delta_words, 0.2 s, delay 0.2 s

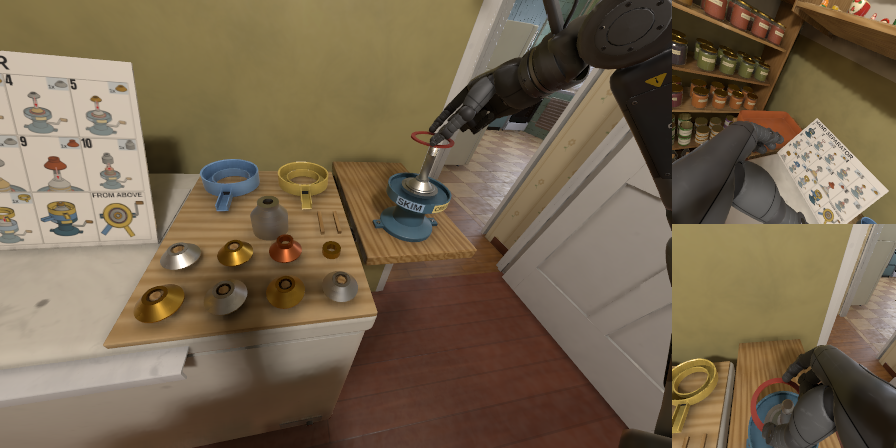R 190 111 409, -51 85 16, 29 -1 96, 37, tips 15 12 125, 15 83 125, 6 45 62, -10 42 56, -22 42 51. L -364 -93 -96, 6 46 88, 100 1 -8, 96, tips 15 12 123, 21 -106 124, 4 -106 125, -13 -107 122, -28 -104 102. Base. Head -20 24. Camera 330, 6 64 77, 100 -10 0

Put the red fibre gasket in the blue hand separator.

R right 14 down 61 away 3 cw 2 close 16t501510499i501489499m500500500r500500500l500500500 L right 0 B500500500
